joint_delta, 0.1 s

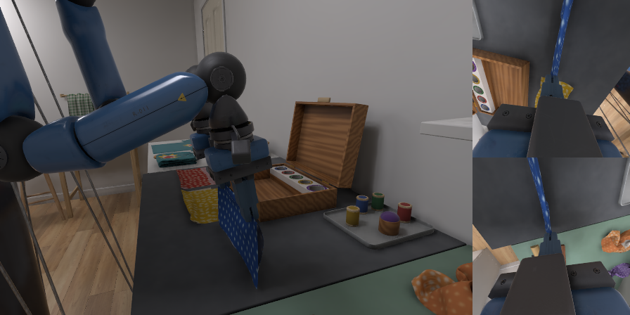R joints 3 1 111 2 -103 -102, 469 -229 133, 17 3 -99, 97 16 17, 2. L joints -41 13 97 -8 -103 -41, 441 -61 134, 17 3 -99, -97 -17 -17, 2. Torso joints 783. Base. Camera 398 -643 332, 12 96 -24, 99 -14 -4

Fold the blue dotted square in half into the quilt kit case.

R495524485502504505503 L514520485491502483502 B500500500
